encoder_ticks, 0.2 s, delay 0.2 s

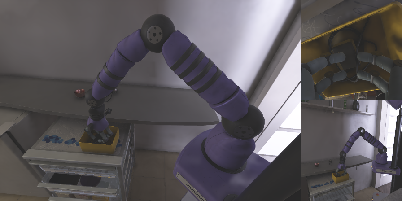R joints -26 48 12 97 -17 31 -157, 515 310 712, 9 6 -99, -91 -41 -11, 18, tips 18 -17 131, 18 17 130, -18 17 131, -18 -17 131. Torso joints 435. Camera 18 445 1281, 59 -56 -58, -66 -75 5
1750,2595,2179,3146,1856,2398,265,18,18,-17,131,18,17,130,-18,17,131,-18,-17,131,435

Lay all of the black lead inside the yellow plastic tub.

1765,2544,2201,3151,1862,2446,260,18,18,-17,131,18,17,130,-18,18,131,-18,-17,131,435
